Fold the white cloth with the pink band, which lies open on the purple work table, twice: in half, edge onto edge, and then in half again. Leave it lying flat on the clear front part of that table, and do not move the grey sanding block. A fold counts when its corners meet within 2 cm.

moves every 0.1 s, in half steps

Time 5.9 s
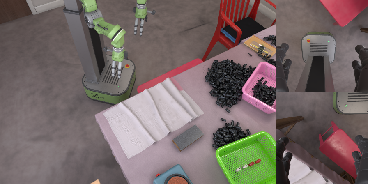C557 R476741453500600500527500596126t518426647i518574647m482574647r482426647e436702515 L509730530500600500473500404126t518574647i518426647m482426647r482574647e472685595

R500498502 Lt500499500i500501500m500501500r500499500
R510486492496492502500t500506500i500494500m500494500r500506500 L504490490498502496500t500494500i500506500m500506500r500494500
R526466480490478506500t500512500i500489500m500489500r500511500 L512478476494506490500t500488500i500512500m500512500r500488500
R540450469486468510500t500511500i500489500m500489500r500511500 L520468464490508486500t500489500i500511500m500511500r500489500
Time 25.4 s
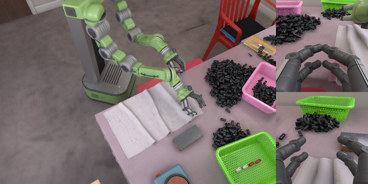C557 R585754385563534430425500433062t518461647i518539646m482539646r482461646e488759473 L572757456561534428423501436000t518506646i518494647m482492645r482509645e497773558

hold
Lt500502501i500498501m500500502r500501502
Lt500503501m500500502r500500502
Lt500502501m500501502
R502510500500504502500t500496500i500504500m500504500r500496500 Lt500510500i500489500m500492500r500507500
R510532496498514502500 Lt500515500i500484500m500487500r500513500
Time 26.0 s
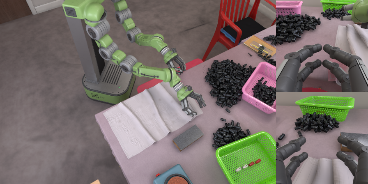C557 R585754385562534429425499434063t518460647i518539646m482539646r482461646e488759472 L572757456560534428423501436005t518511646i518490647m482491647r482510646e497773558

R514544496498516502500 Lm500487500r500513500
R508540500498510502500
R500526502 Lt500501500m500496500
R496518502 Lr500501500
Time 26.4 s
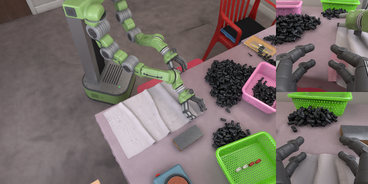C557 R587763384556534424420498440069t518457647i518542646m482542646r482458646e490760474 L573757456560534428423501436031t518524646i518477647m482478647r482522647e497773558

R500510502t500497500i500503500m500503500r500497500 Li500500499
R502506502m500504500
R506504504t500495500i500505500m500507500r500494500 L500500502i500501500
R506504504i500504500m500507500r500493500 Lt500499500i500501500
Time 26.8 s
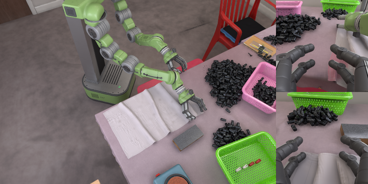C557 R588763384556534424420498440075t518454647i518545646m482545646r482456646e491761474 L572757456560534428423501436030t518523646i518477647m482478647r482522647e497773558

R506504504t500496500i500505500m500507500r500491500
R506504504t500497500i500504500m500507500r500491500
R506504504t500496500i500504500m500507500r500490500
R508504504t500496500i500504500m500507500r500490500
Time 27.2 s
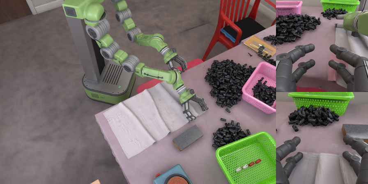C557 R589763384556534424420498440085t518450647i518550646m482553646r482449647e492760474 L572757456560534428423501436029t518522646i518478647m482478647r482522647e497773558

R508504504t500496500i500504500m500506500r500490500
R506504504t500496500i500505500m500506500r500490499
R506504504t500496500i500504500r500492499
R506504504t500496500i500505500m500505500r500491499
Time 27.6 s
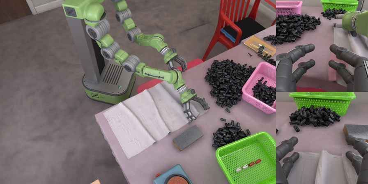C557 R590763384556534424420498440095t518444647i518555647m482560646r482441647e493759473 L572757456561534428423501436029t518522646i518478647m482478647r482522647e497773558

R506504504t500496500i500505500m500505500r500492499
R506504502t500495500i500505500m500505500r500492499
R506504502t500495500i500505500m500504500r500492499
R506504504t500496500i500504500m500504500r500493499
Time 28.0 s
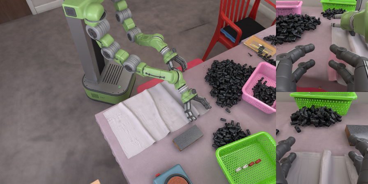C557 R592763385556534424420498440105t518439647i518560647m482565646r482435646e493759473 L572757456561534428423501436029t518522646i518478647m482478647r482522647e497773558

R506498504
R502492502m500501500r500497499
R504482504500500500500t500508500i500494500m500494501r500506501
R508472510502500498500t500513500i500488500m500487500r500514501
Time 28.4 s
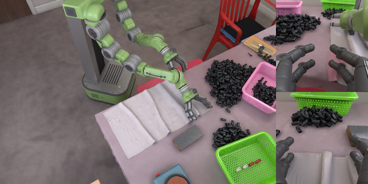C557 R593763385556534425420498440108t518438647i518562647m482567646r482431646e494758473 L573758456560534428423501436029t518522646i518478647m482478647r482522647e497773558

R514470516502500496500t500510500i500488500m500488500r500514501
R518478518i500488500m500489500r500512500
R520488518i500488500m500488500r500512500
R518492518t500502500i500488500m500488500r500512500
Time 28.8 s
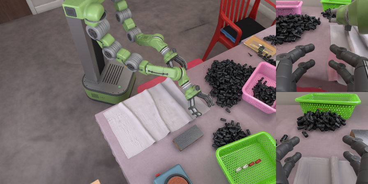C557 R597758388556534425420500440083t518448647i518547647m482552647r482448647e497755474 L572757456560534428423501436029t518522646i518478647m482478647r482522647e497773558

R516498518t500505500i500488500m500488500r500512500
R514496516t500508500i500488500m500488500r500512500
R512496512t500509500i500488500m500488500r500512500
Rt500509500i500488500m500488500r500512500
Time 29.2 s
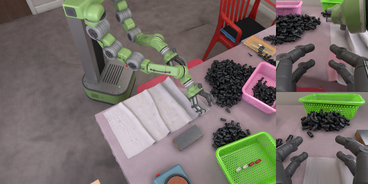C557 R600758390556534425420500440064t518455647i518534647m482539647r482461647e499754475 L572757456560534428423501436029t518522646i518478647m482478647r482522647e497773558

Rt500509500i500490500m500488500r500512500
Rt500511500i500495500m500488500r500511500
Rt500512500i500496500m500495500r500505500
Rt500513500m500496500r500505500
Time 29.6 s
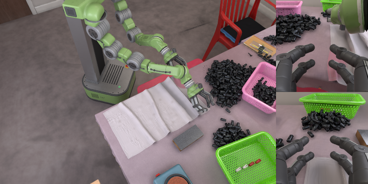C557 R600758391556534425420500440038t518469647i518524647m482524647r482475647e499754475 L572757456560534428423501436029t518522646i518478647m482478647r482522647e497773558

Rt500505499i500491498m500492498r500509498
Rt500515495i500476491m500474491r500526491
R504500504500492500500t500505499i500496499m500495499r500504499
R512504506500476500500t500500501i500508502m500507502r500492502
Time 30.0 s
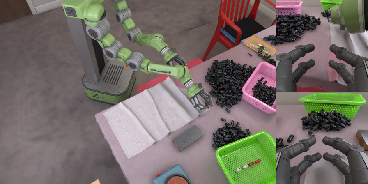C557 R600758391557534425420500440011t518482644i518509643m482510643r482491642e499754475 L572757456560534428423501436029t518522646i518478647m482478647r482522647e497773558

R512512506500472500500
R508522504r500492502
R504524502
R502520504
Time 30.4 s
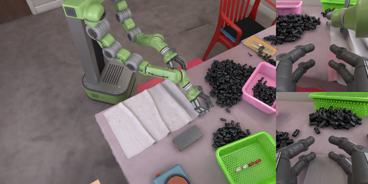C557 R603763391566535434429500429027t518478647i518521646m482521646r482478646e497755473 L572757456560534428423501436029t518522646i518478647m482478647r482522647e497773558

R498510502t500502499i500497499m500497499r500503499
Rt500511496i500485495m500485495r500515495
R494504500t500504500i500496500m500496500r500504500
Rt500507498i500489497m500489497r500511497
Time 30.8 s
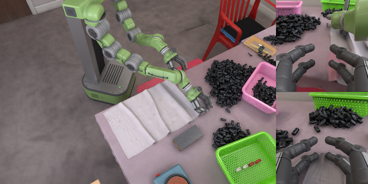C557 R603764391566534434429500429011t518485644i518513644m482514644r482486644e496756473 L572757456560534428423501436029t518522646i518478647m482478647r482522647e497773558

R496502498t500497503i500504503m500504503r500496503
R496502498t500501500i500498500m500498500r500502500
R496502498t500510496i500486494m500486494r500515494
R496502498t500503500i500500501m500500501r500501501
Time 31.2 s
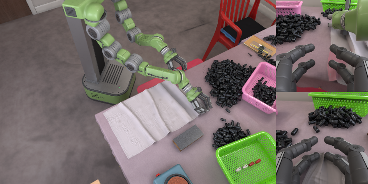C557 R602764391566534434429500429006t518488645i518509644m482510644r482490644e496756473 L572757456560534428423501436029t518522646i518478647m482478647r482522647e497773558

R496502498t500501502i500501503m500501503r500499503
R494502498t500499503m500507503r500494503
Rt500502501i500498501
R496502498t500504500i500495500m500505501
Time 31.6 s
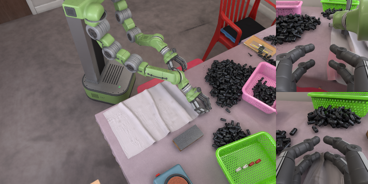C557 R602764390566534434429500429004t518490646i518510647m482512646r482488646e496756473 L572757456560534428423501436029t518522646i518478647m482478647r482522647e497773558

Rt500505500i500495500
Rt500505500i500495500
Rt500505500i500495500
R498500502t500506500i500494500
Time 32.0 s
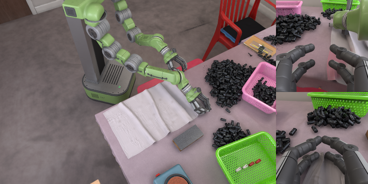C557 R601764390566534434429500429000t518493647i518507647m482513646r482486646e496756472 L572757456560534428423501436029t518522646i518478647m482478647r482522647e497773558

R498498502t500506499i500494498m500499500r500501500
R498496502t500513493i500481490m500485494r500516494
R500490500t500524485i500465477m500469484r500532483
R502484498t500534475i500453461m500459471r500542470
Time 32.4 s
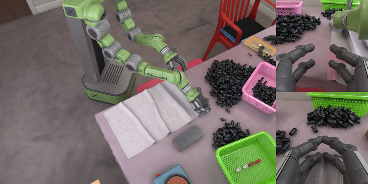C557 R601764390566535434429500429000t518496647i518506648m482508644r482492645e496756472 L572758456560534428423501436029t518522646i518478647m482478647r482522647e497773558

R504482496t500534475i500452459m500460470r500540469
R506484496r500540469
R508484492500498500500
R508488484500494500500
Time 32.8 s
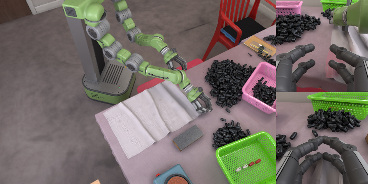C557 R603761388567535434430500429000t518497646i518506648m482507644r482492644e497753471 L572757456560534428423501436029t518522646i518478647m482478647r482522647e497773558

R508488478498492500500
R508490476498492500500
R506492482500494500500
R502492492
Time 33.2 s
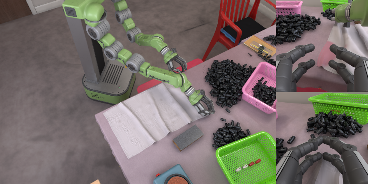C557 R605759384570534437433499426000t518497646i518506648m482507644r482492644e499749467 L572757456560534428423501436029t518522646i518478647m482478647r482522647e497773558

R498496500500498500500
hold
hold
hold
hold
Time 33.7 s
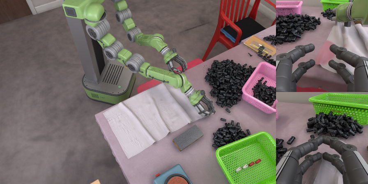C557 R605759383570535438434500425000t518497646i518506648m482507644r482492644e498749467 L572757456560534428423501436029t518522646i518478647m482478647r482522647e497773558

L508508482502510502500
L514518466504518504500
L512524472504516504500
L504528490
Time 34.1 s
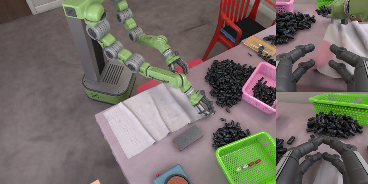C557 R605759383570535438434500425000t518497646i518506648m482507644r482492644e498749467 L574760452554536424419501442028t518522646i518478647m482478647r482522647e500770556

L500522500
L498514504t500498501i500503500m500503500r500497500
L498506502t500497499i500506498m500507498r500494498
L496504500t500487496i500519493m500520493r500480493
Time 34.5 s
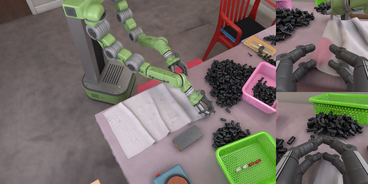C557 R605759383570534438434500425000t518497646i518506648m482507644r482492644e498749467 L574764451553537423418501443024t518521646i518480646m482480647r482521646e500771557

R500498502 Lt500497500i500503500m500503500r500497500
L496502500t500493498i500509497m500510497r500490497
L496502500t500503502i500495503m500495503r500504503
L496502498t500499500i500501500m500501500r500500501
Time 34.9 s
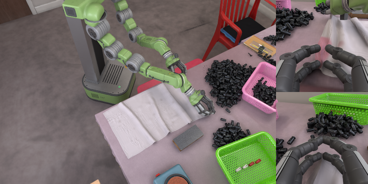C557 R605759383570535438434500425000t518497646i518506648m482507644r482492644e499749467 L574764451553537423418501443007t518513645i518490644m482490644r482511644e500771557

L494502498t500490496i500514494m500515493r500485494
Lt500498501i500501502m500501502r500500502
L496502500t500500502i500498503r500501503
L496502500t500501503i500497504m500494503r500506503
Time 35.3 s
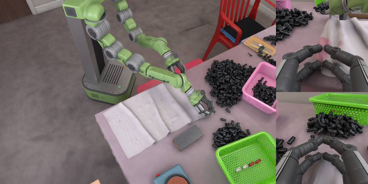C557 R605759383570534438434500425000t518497646i518506648m482507644r482492644e499749467 L573764450553537423417501444003t518511646i518492645m482491646r482509645e499771557

L496502498t500497501i500502501r500505501
L496504498t500496501
Lt500495500i500504500
Lt500495500i500504500
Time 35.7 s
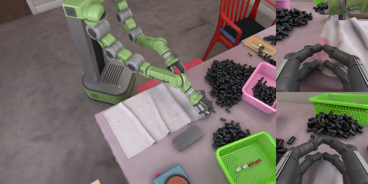C557 R605759383570534438434500425000t518497646i518506648m482507644r482492644e499749467 L572764450553537423417501444000t518508647i518493646m482487646r482512646e499771556

L498502502t500494499i500505500
L498498502t500494499i500506500
L500496502t500494499i500507499
L500492502t500489494i500516491m500514494r500488495
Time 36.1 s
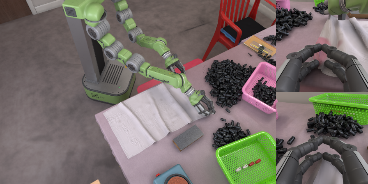C557 R605759383570535438434500425000t518497646i518506648m482507644r482492644e499749467 L572764450553537423417501444000t518505648i518493649m482486647r482513646e499771556

L502484502t500477486i500533479m500531484r500471485
L506476502t500467476i500545463m500542471r500459472
L510472504t500465474i500547460m500541469r500460470
L510474504t500466475m500540469r500460470
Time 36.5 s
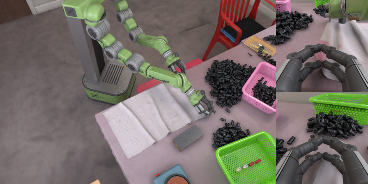C557 R605759383570534438434500425000t518497646i518506648m482507644r482492644e499749467 L574760450553537424418501443000t518503646i518494647m482493644r482508644e500769555

L506482504
hold
L498496502
hold
hold
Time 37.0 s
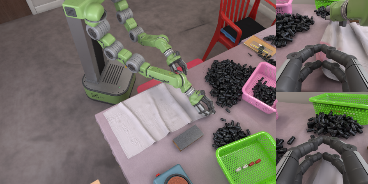C557 R605759383570535438434500425000t518497646i518506648m482507644r482492644e499749467 L575758450553537424418501443000t518503646i518494647m482493644r482508644e501768555

hold
hold
R500462506498500498500 L502468506496496496500
R502426512496500494500 L506436510492492492500
R502402514496500494500 L506416514488492490500
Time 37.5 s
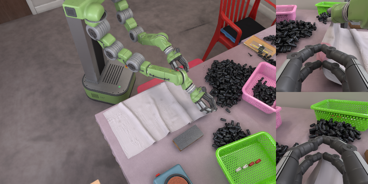C557 R606752384571532437434500425000t518497646i518506648m482507644r482492644e499747467 L575752450556533424419501441000t518503646i518494647m482493644r482508644e501767554

R502406514496498494500 L506420516488492492500
R504406512494498494500 L508420514488490492500
R504410512494500494500 L508420512490490490500
R502406512496500494500 L506422512490490490500
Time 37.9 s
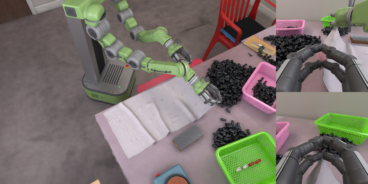C557 R607731386573527437434500425000t518497646i518506648m482507644r482492644e501741467 L578734453563523426423501436000t518503646i518494647m482493644r482508644e502764552

R502408514496498496500 L504418514490492490500
R502406512496498496500 L502416512490492492500
R502408512496500494500 L502414510492494494500
R502406510496500494500 L502412508492496494500
